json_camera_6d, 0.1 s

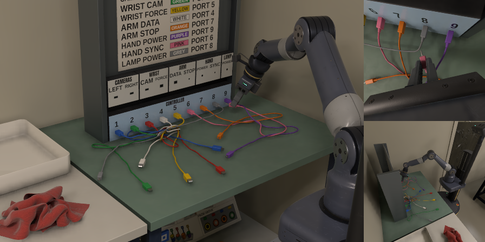R 190 -66 1981, -42 75 51, 37 -37 85, 12. Base. Camera 795, 2 -91 -40
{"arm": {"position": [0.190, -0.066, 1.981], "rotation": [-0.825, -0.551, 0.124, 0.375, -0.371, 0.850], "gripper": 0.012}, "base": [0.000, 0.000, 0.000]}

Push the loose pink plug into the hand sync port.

{"arm": {"position": [0.188, -0.077, 1.977], "rotation": [-0.810, -0.565, 0.157, 0.415, -0.363, 0.835], "gripper": 0.000}, "base": [0.000, 0.000, 0.000]}
